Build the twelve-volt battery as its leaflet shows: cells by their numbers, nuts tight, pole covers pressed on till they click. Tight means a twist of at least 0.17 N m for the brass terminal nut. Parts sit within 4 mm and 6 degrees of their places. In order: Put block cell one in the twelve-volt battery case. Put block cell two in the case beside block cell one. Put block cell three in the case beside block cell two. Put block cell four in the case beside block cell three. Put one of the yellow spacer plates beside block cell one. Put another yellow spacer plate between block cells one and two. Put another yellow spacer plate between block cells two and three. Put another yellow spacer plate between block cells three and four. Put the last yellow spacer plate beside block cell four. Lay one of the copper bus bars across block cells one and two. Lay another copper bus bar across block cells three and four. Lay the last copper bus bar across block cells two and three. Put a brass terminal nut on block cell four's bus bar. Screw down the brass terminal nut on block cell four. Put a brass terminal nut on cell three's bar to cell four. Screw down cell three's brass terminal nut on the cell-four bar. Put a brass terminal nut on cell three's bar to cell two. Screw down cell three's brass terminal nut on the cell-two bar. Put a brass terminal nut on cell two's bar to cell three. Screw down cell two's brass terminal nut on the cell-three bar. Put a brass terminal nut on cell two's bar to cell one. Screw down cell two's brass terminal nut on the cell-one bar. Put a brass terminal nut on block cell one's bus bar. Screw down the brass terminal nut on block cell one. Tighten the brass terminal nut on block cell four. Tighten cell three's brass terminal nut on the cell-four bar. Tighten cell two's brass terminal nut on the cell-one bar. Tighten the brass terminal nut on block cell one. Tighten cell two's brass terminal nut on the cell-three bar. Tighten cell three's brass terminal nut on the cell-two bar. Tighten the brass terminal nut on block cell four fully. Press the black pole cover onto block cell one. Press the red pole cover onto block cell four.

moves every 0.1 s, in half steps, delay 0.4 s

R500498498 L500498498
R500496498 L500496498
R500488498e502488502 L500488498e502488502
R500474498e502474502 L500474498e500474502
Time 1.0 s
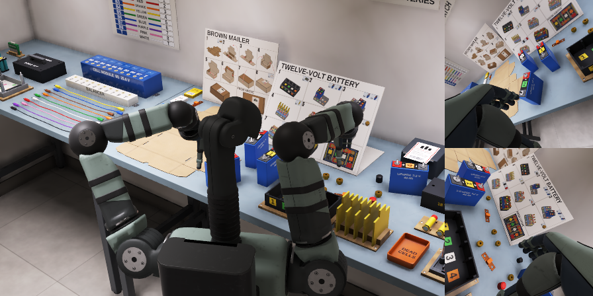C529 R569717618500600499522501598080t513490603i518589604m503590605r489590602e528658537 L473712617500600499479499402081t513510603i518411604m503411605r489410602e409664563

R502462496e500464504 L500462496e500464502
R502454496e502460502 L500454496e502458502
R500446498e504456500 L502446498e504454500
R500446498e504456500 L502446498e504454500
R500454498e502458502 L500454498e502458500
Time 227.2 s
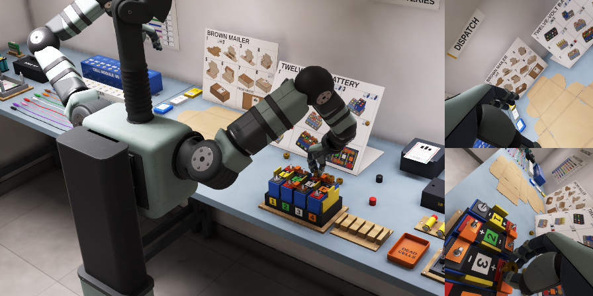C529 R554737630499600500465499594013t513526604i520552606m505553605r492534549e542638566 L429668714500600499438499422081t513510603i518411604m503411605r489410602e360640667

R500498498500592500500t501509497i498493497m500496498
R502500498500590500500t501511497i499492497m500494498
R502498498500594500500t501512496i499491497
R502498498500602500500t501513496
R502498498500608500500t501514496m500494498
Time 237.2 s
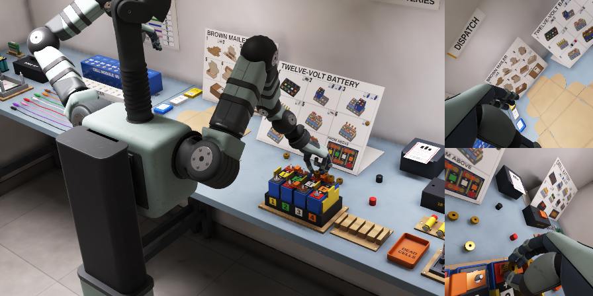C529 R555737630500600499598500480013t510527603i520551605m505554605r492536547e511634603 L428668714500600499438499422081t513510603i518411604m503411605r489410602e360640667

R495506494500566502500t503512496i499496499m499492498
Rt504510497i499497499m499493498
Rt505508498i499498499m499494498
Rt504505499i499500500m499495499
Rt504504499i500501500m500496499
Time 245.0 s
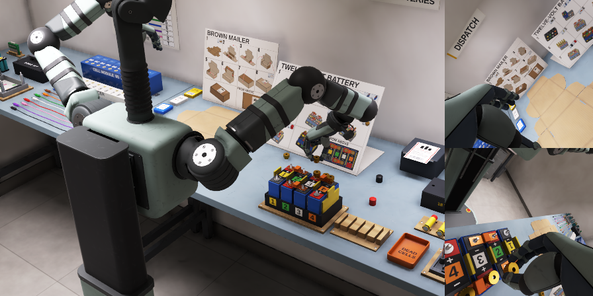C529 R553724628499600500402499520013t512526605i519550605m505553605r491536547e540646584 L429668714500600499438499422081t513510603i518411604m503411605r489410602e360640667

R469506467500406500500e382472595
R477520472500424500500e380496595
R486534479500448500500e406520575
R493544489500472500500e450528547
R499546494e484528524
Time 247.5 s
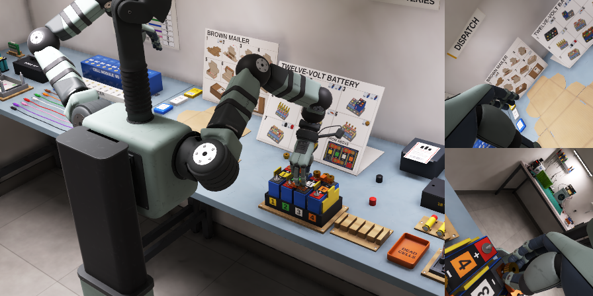C529 R543735615499600499450499413013t512526605i520550605m505553605r491536547e510648614 L428668714500600499438499422081t513510603i518411604m503411605r489410602e360640667

R500500496500600502500
R500500496502614502500
R498500496502616500500t503516495m500490496
R496500498500614500500
R496500498500616500500t505513496i498494498m500490496
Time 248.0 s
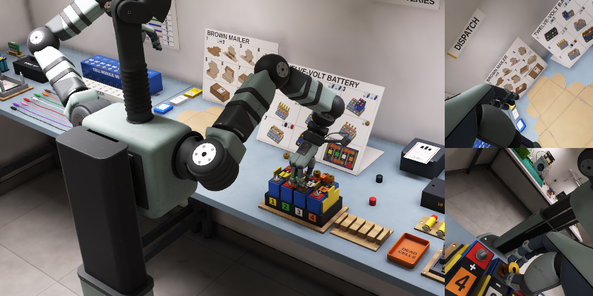C529 R543736615499600499413499451013t510526604i520549605m505554605r491536547e526644601 L429668714500600499438499422081t513510603i518411604m503411605r489410602e360640667

R498500500500616500500t504511497i499495499m500492497
R498500500500616500500t504511497
R500500500500614500500
R500500500500614500500t502512496i498494498
R500500500500616500500t502513496
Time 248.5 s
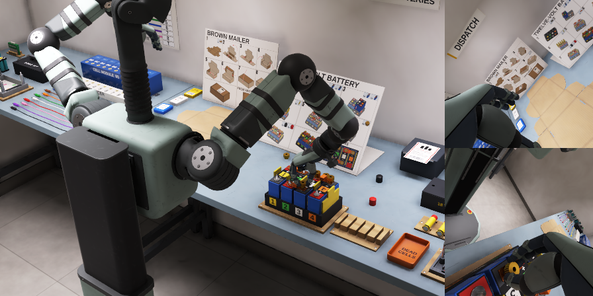C529 R542736615499600500410499544013t510526604i520550605m505554605r491536547e534637583 L429668714500600499438499422081t513510603i518411604m503411605r489410602e360640667

R500500500500614500500t503515495i498493497m499491496
R502500500500602500500t503517495i498492497m499490496
R502500500500592498500
R502500500500586498500
R502500498502580500500
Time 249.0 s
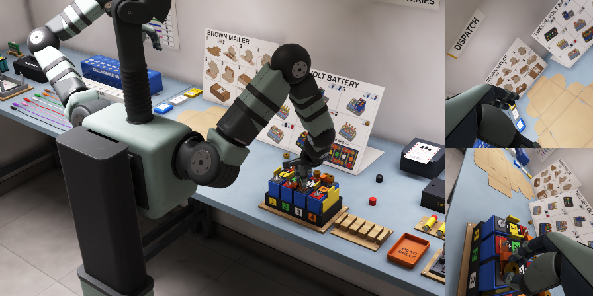C529 R542736615498600500507500600013t512526604i520550605m505554605r491536547e527625573 L428668714500600499438499422081t513510603i518411604m503411605r489410602e360640667

R502500498502574500500e394508590
R502500498500574500500e408510569
R502500498500578502500e438510542
R504500496502582502500e468510525
R504500496500590500500e501512514
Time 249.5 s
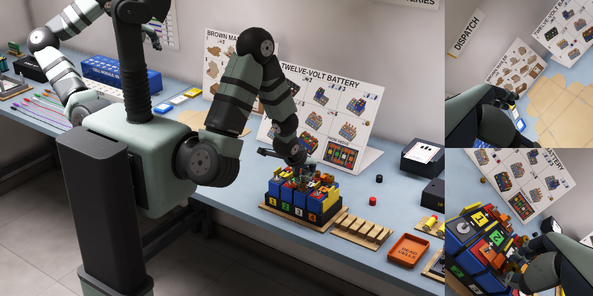C529 R542737616499600500575500566013t513526605i519550605m504553605r491536547e505622593 L428668714500600499438499422081t513510603i518411604m503411605r489410602e360640667

R504500498500602500500e533518509
R504500496500614500500
R504500496500618500500e521534528
R504500496500618498500
R501500494500616500500t501517494i499492497
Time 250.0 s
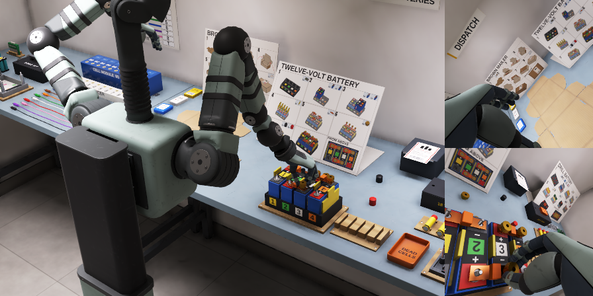C529 R543737616499600499600501492013t513526605i519550605m504553605r491536547e499625599 L428668714500600499438499422081t513510603i518411604m503411605r489410602e360640668

R501500494500616500500
R501500494500616502500
R499500494500616502500
R499500494500616500500
R499500494500614500500
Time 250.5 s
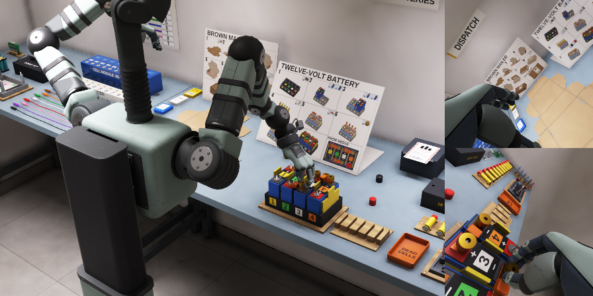C529 R543737616500600499540499408013t512526605i520550605m504553605r491536547e509634605 L428668714500600499438499422081t513510603i518411604m503411605r489410602e360640667

R499500494500614502500
R498500496500610502500
R498500496500594500500
R498500496500582500500
R498500496500564500500
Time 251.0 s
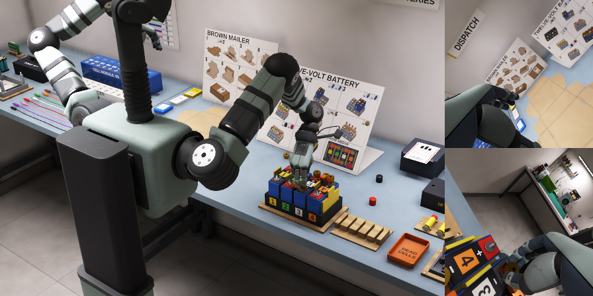C529 R543737615500600499447499415013t512526605i520550605m504553605r491536547e526642599 L429668714500600499438499422081t513510603i518411604m503411605r489410602e360640667

R500498498500536500500
hold
hold
hold
R500498500500498500500t501510497i499495498m500494498
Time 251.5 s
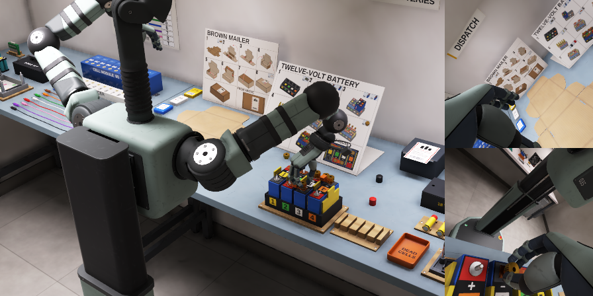C529 R543737615499600500403499476013t512526604i520550605m504554605r491536547e548653573 L429668714500600499438499422081t513510603i518411604m503411605r489410602e360640667

R500496500500494500500t500502500i500499500m500499500
R500496500500486500500t500499500i500501500m500501500
R500498500502474500500
R498498500502440500500t500499499m500500499
R498500500500404498500t500499500i500500499m500501500
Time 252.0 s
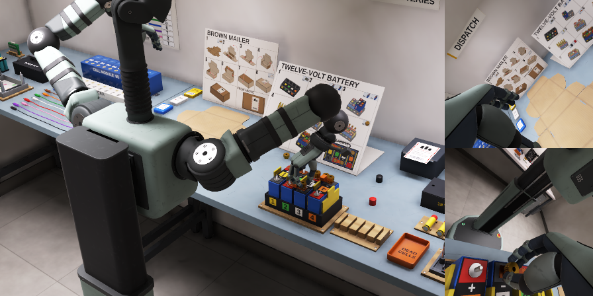C529 R543736615499600499403499474014t512526605i520551605m505554606r491536547e548653574 L429668714500600499438499422081t513510603i518411604m503411605r489410602e360640667

R498498502500386498500t500496500i500503500m500504500
R498498500500382500500t500494500i499506500m500505500r500499504
R498498498500384500500t500496500i499506500r501498505
R500500496500384500500m501501500r501498507
R499500494500384500500i500501500m501499500
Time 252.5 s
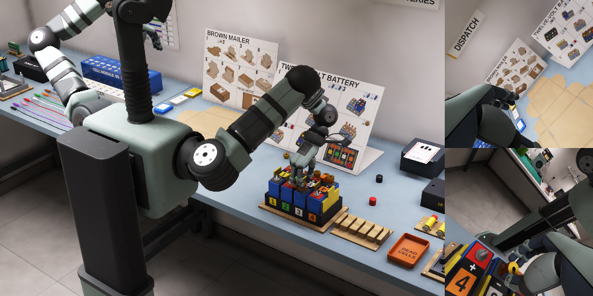C529 R543736616499600500439499421019t512524605i520554605m504557606r491536547e532645595 L429668714500600499438499422081t513510603i518411604m503411605r489410602e360640667

R500500496500384500500t500501500r500500504
R500498498500384498500
R498498498502384500500m500499500e460462484
R498500498502384500500
R502500498500384500500
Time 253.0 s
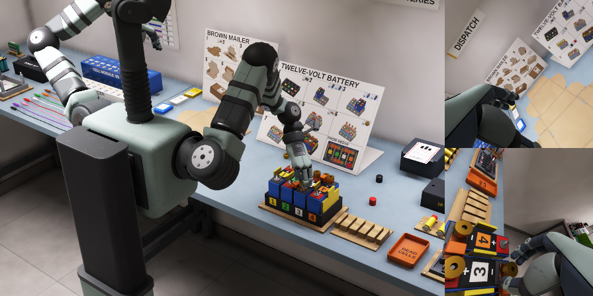C529 R543736615499600499542499409027t512520604i520559605m505559605r492534554e510634604 L428668714500600499438499422081t513510603i518411604m503411605r489410602e360640667

R502500498500384500500
R500500498502388500500
R500498498502402500500e570484427
R502498498502418498500
R502500496502426498500
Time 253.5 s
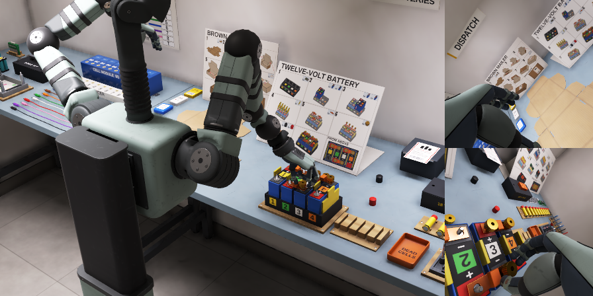C529 R543737615499600499600501494025t512520604i520559605m505558605r492534555e505625597 L428668714500600499438499422081t513510603i518411604m503411605r489410602e360640668

R502498496500426500500
R502498496500428500500
R502498498500428498500
R500500498500422498500
R500500498500412500500
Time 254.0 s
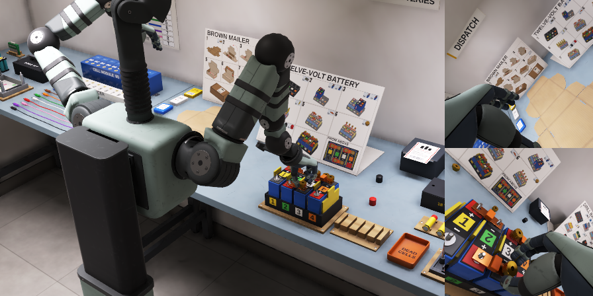C529 R542737615499600500575501566025t512520604i520559605m505558605r492534555e526623572 L429668714500600499438499422081t513510603i518411604m503411605r489410602e360640668

R500500498500402500500
R500500498500394498500
R500500498500386498500
R500498498500382498500
R500498498500382500500
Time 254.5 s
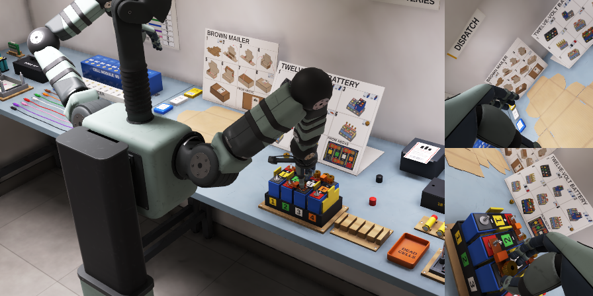C529 R542736615498600501508499600025t512520604i520559605m505558605r492534555e540634546 L429668714500600499438499422081t513510603i518411604m503411605r489410602e360640668

R498498498500384500500
R496500496500382500500
R496500496498384500500
R498498498498384500500
R498498498500384500500
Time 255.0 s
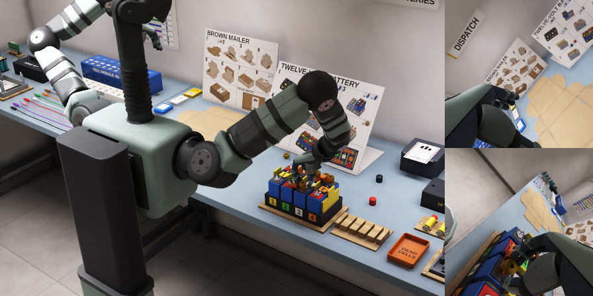C529 R543736615499600500422499563025t512520604i520559605m505558605r492534555e542637555 L429668714500600499438499422081t513510603i518411604m503411605r489410602e360640668

R498500498500382500500
R498500498500384500500
R498498498500394500500e386518611
R498498498500436500500
R498498498500480500500
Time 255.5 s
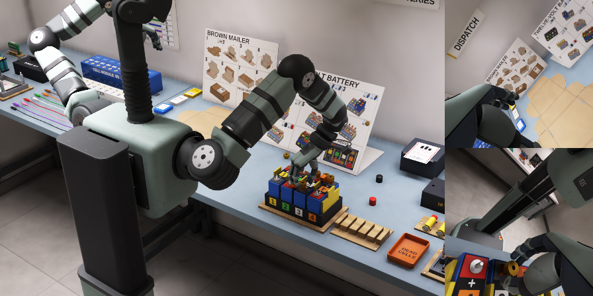C529 R543736615499600500408499460025t512520604i520559605m505558605r492534555e534639586 L429668714500600499438499422081t513510603i518411604m503411605r489410602e360640667

hold
hold
hold
hold
hold
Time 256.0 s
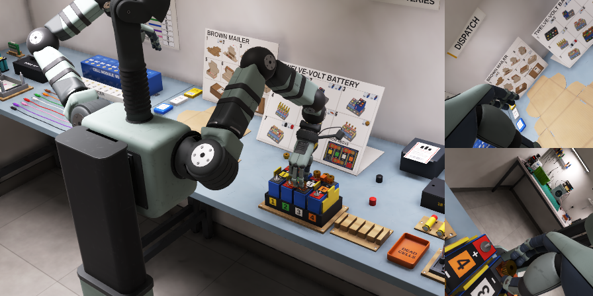C529 R543736615499600499447498415025t512520604i520559605m505558605r492534555e513641608 L428668714500600499438499422081t513510603i518411604m503411605r489410602e360640667

R498500498
hold
hold
hold
R500500498i500499500
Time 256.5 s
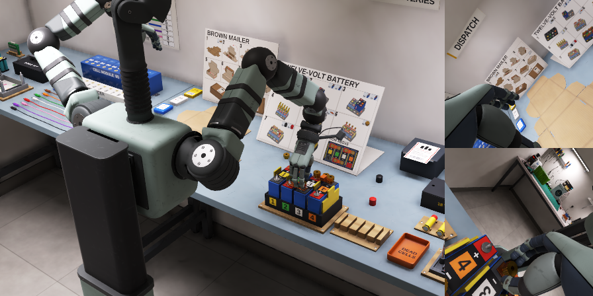C529 R543736615499600499447499415025t512520604i520559605m505558605r492534555e513641608 L428668714500600499438499422081t513510603i518411604m503411605r489410602e360640667

R500500498500502500500t500504500i500496500m500496500
R500502496500510500500t500505500i500495500m500495500
R502502496500526500500t500505500i500494500m500495500e533504483
R502500496500546500500t500502500i500497500m500498500
R502500496502576500500t501511497i499494498m500495498r500500499
R502500496502602500500t503522492i499490496m499490495r500500497
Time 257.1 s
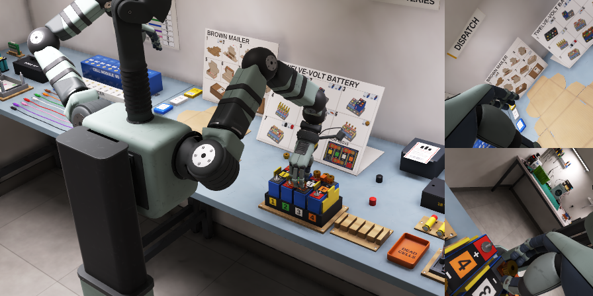C529 R543736615499600499446498416022t512522604i520557606m505557605r492534555e515641607 L428668714500600499438499422081t513510603i518411604m503411605r489410602e360640667

R500500496500612500500t504525489i498488495m499488494
R500498496500616500500t505522491m499489495
R498496496500614500500t505522491i498487496m500488495r500500498
R498498496500614500500r500500498
R496498496500614500500r500500498
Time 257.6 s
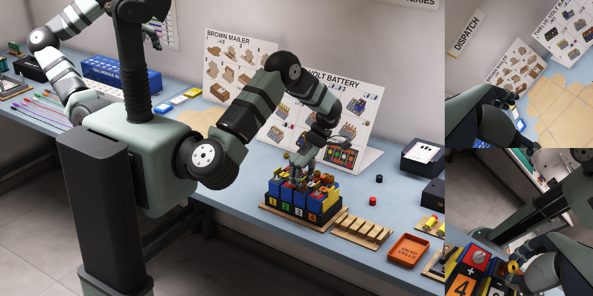C529 R543737615499600500406499466013t511527604i520553605m505553605r492534554e534639588 L429668714500600499438499422081t513510603i518411604m503411605r489410602e360640667

R496498496502614500500t504520492i498489496m499490496r500500498
R496498498502614500500t504517494i498491497m499492497r500500498
R496498498500614502500t505515495i499492497m499493497r500500498
R498498500500614502500t505514496i499493498m500494498r500501498
R498498500500612500500t504513496
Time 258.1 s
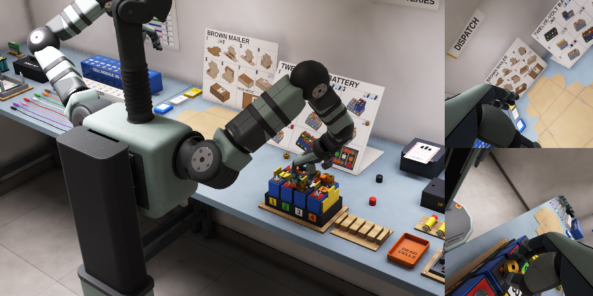C529 R543737615499600500419499558013t511527604i520553605m506552605r492534551e540635566 L429668714500600499438499422081t513510603i518411604m503411605r489410602e359640667

R496498500500600498500
R496498500500588498500t503513496m500495498r500501499
R498498500500580500500
R498498500500576500500
R498498500498572500500
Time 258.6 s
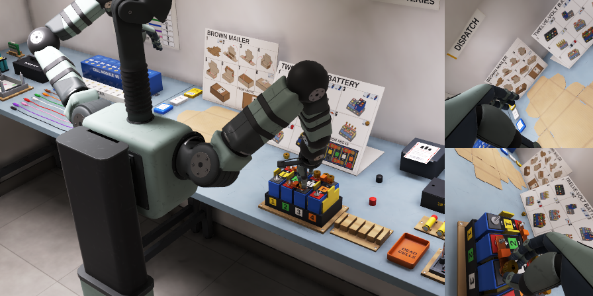C529 R542737615498600501511499599014t512526604i520553605m505552605r492535548e536629555 L429668714500600499438499422081t513510603i518411604m503411605r489410602e360640668

R498498502498574500500e400494618
R498498502500578500500
R498498500500582498500
R500498500498590498500e434522564
R500498502498602500500e482526540
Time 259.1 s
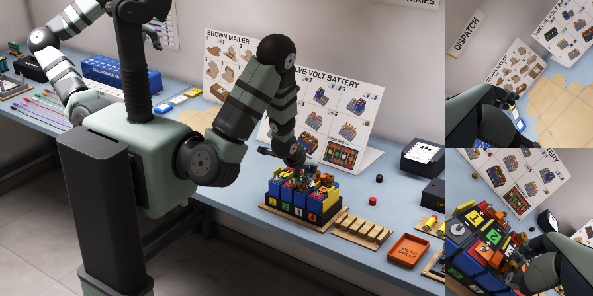C529 R542737615499600500580501560014t512526604i520553605m505552605r492536547e514621585 L429668714500600499438499422081t513510603i518411604m503411605r489410602e360640668

R502498502500612500500
R502498500500616500500
R502498500500616500500
R502498500498616500500
R502498498498616500500t505513496
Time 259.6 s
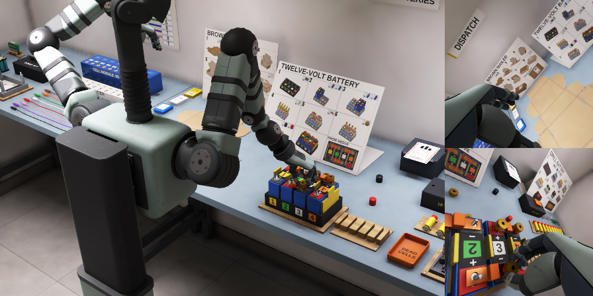C529 R542737615499600500599501490014t512526604i520553605m505553605r492536547e502625599 L428668714500600499438499422081t513510603i518411604m503411605r489410602e360640667

R502498498500616500500
R502498498500616502500
R502498496500614502500
R500498496500616502500
R500498496500616502500
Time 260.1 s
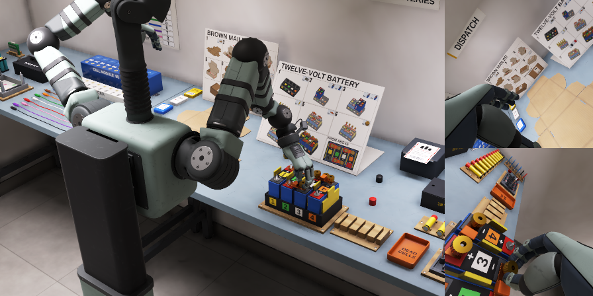C529 R543737616500600500529500404014t512526604i520553605m505552605r492536547e513637604 L428668714500600499438499422081t513510603i518411604m503411605r489410602e360640667

R500498496500614502500
R500498496500610502500
R500498496500598502500
R500496496500560502500
hold
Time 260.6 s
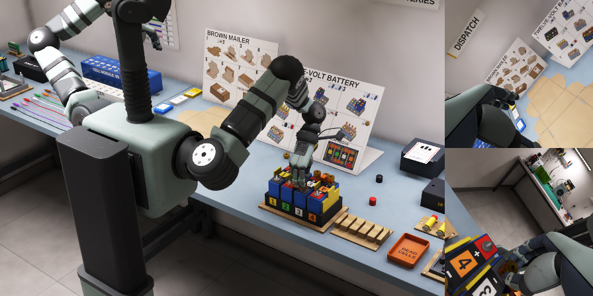C529 R543737616500600500431500427014t512526604i520553605m505552605r492536547e537646590 L429668714500600499438499422081t513510603i518411604m503411605r489410602e360640667

Rt505514495i499492497m500494497
hold
Rt503511497i499494498m500495498
Rt501503500i499498500m500499500
R498494496500494502500t499499500i499500500m500501500
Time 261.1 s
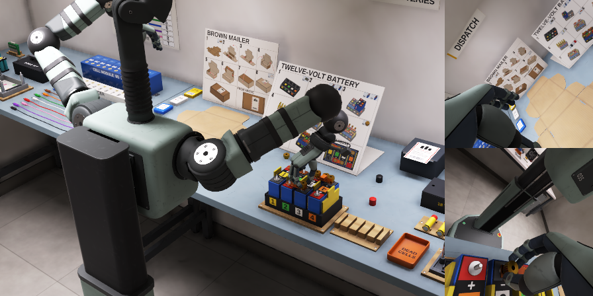C529 R543737616500600500403500476014t512526604i520553605m505553605r492536547e548653574 L429668714500600499438499422081t513510603i518411604m503411605r489410602e359640667

R498494496500486502500i500501500
R498496498500474500500t500499500m500501500
R498500500502438500500i500501500m500501500
R498500500500402500500t500497500i500503500m500503500
R498498502500386500500i500504500m500504500
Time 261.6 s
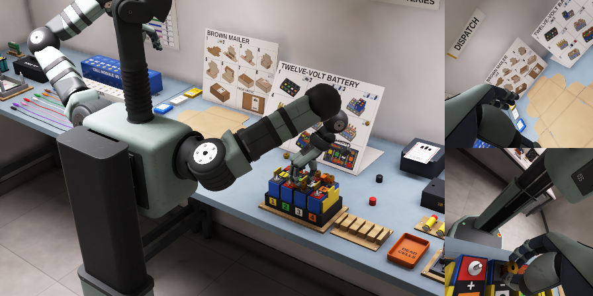C529 R543736615499600499404499473017t512524605i520554606m505554605r492536547e547652575 L429668714500600499438499422081t513510603i518411604m503411605r489410602e360640667

R498498500500384500500
R498498496500382500500t501499500r500499504
R500498496500384500500r500498505
R500500496500384500500r500498506
R500500498500386500500r500499505
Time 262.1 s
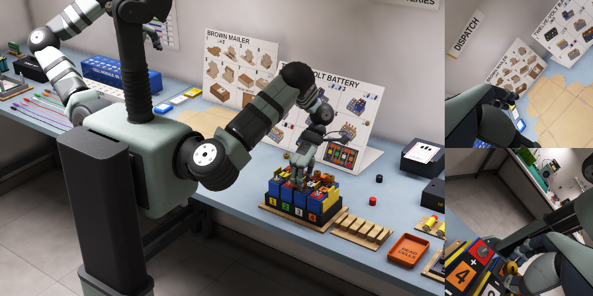C529 R543736616499600499438499421022t512522605i520557605m505557605r492536547e532645595 L429668714500600499438499422081t513510603i518411604m503411605r489410602e360640667

R498500498500384500500e449460493
R498500498500382500500
R500498498502384500500r500500501
R500498498502384500500
R500500498502386500500
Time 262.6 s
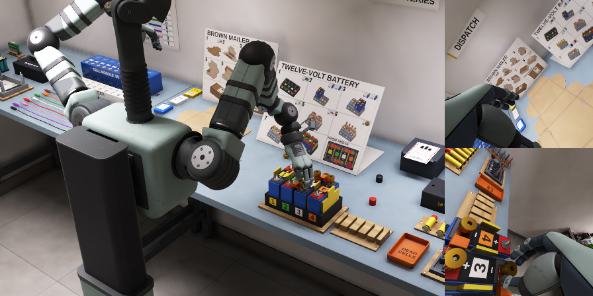C529 R543736615500600499541499409025t512521604i520558606m505559606r492534553e510634604 L428668714500600499438499422081t513510603i518411604m503411605r489410602e360640667

R500500498502388500500
R500498498502400500500
R502498498502416498500e584492414
R502500498500426498500
R502500496500428498500
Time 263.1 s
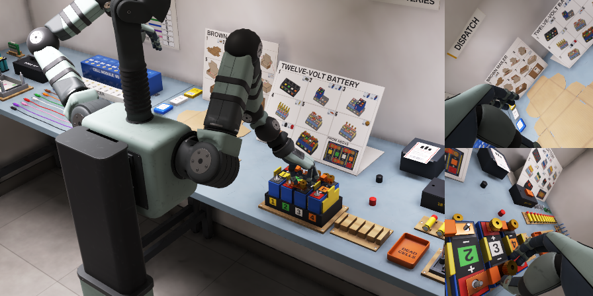C529 R542737615499600499600501504025t512521604i520558605m505559606r492534555e507623594 L428668714500600499438499422081t513510603i518411604m503411605r489410602e360640668

R502498496500430500500
R502498496500428500500
R500500496500422498500
R500500496500412498500
R500498498500402498500
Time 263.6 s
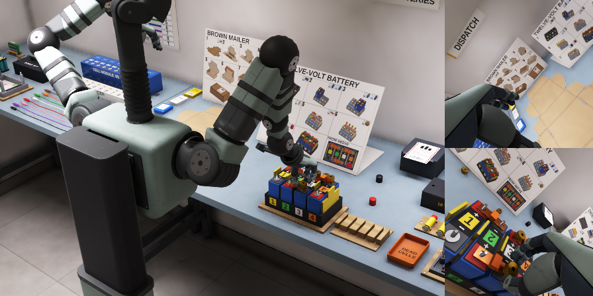C529 R542737615499600500570500571025t512521604i520558605m505559606r492534555e530625565 L429668714500600499438499422081t513510603i518411604m503411605r489410602e360640668

R500498500500392500500
R500500498500384500500
R500500498500384498500
R500500498500384498500
R498498498500382500500
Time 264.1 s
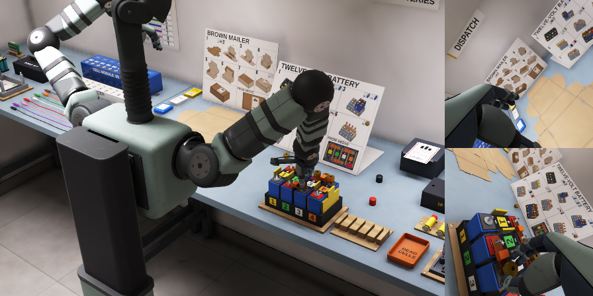C529 R542736615499600501497499600025t512521604i520558606m505559606r492534555e541635546 L429668714500600499438499422081t513510603i518411604m503411605r489410602e360640668

R498498496498382500500
R498498496498384500500
R496500498500384500500
R498500498500384500500
R498498498500382500500
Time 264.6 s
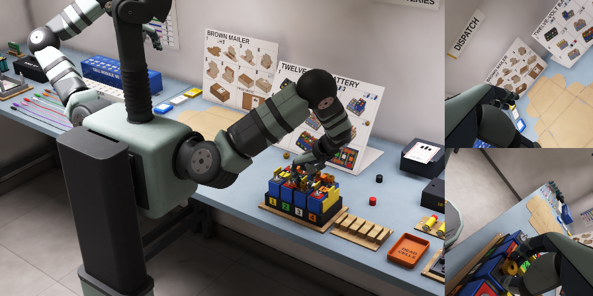C529 R543736615499600500410499544025t512521604i520558606m505559606r492534555e541638567 L429668714500600499438499422081t513510603i518411604m503411605r489410602e360640668

R498500498500386500500
R498500498500396500500e386524615
R498498498498436500500
hold
R502500496502498500500
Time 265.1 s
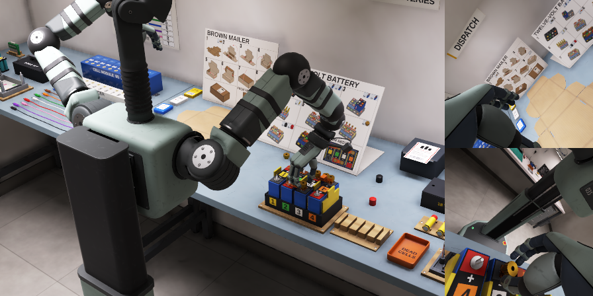C529 R543736615499600500413499450025t512521604i520558606m505559606r492534555e529639593 L429668714500600499438499422081t513510603i518411604m503411605r489410602e360640667

R504500496502500500500
hold
Rt500502500i500498500m500498500
R500500498500504500500t500505500i500494500m500494500
R502502498500512500500
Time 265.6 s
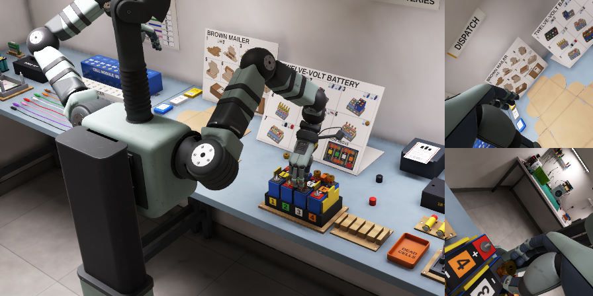C529 R543736615499600499448499415025t512521604i520558605m505559606r492534555e513642609 L429668714500600499438499422081t513510603i518411604m503411605r489410602e360640667

R502502496500528500500t500505500i500495500m500495500
R501500494500546500500t501506499i499496499m500497499
R501500494502576500500t502517494i499491497m500492496r500500498
R500500496502602500500t504525489i498488495m499488494
R500500496500612500500t503518493i499492497m499491496r500500497
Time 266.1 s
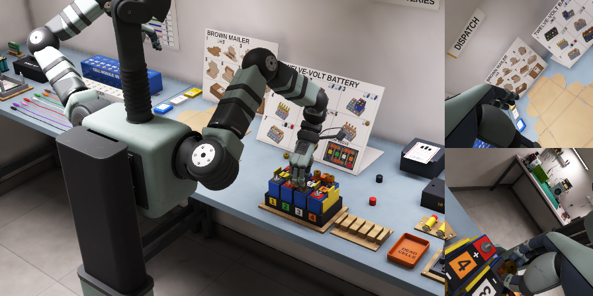C529 R543736616499600499442499418017t512524605i520554606m505554606r492534555e517642606 L428668714500600499438499422081t513510603i518411604m503411605r489410602e360640667

R498498496500614502500t502511496i499496498m499494497
R498498496500616500500m500493497r500500498
R498498496500616500500t502513495i499494498r500500498
R498498498500614500500t502513496r500500498
R496498498500612500500t502515495m500492496r500500498
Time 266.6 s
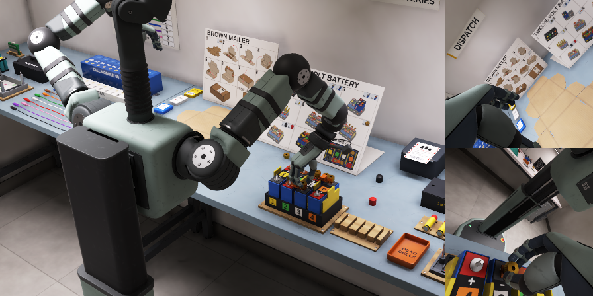C529 R543737615499600499401499486013t512527604i520552605m505554605r492534553e537639582 L429668714500600499438499422081t513510603i518411604m503411605r489410602e360640667

R496498500500612500500t502516495i499493498m500491496r500500498
R498498500502614500500t503517494r500501498
R498498500502616500500t503520493i498492498m499490496
R498498500500614500500t504522491i498491497m499489495r500501499
R498498500500602500500t504522491m499488495r500501499
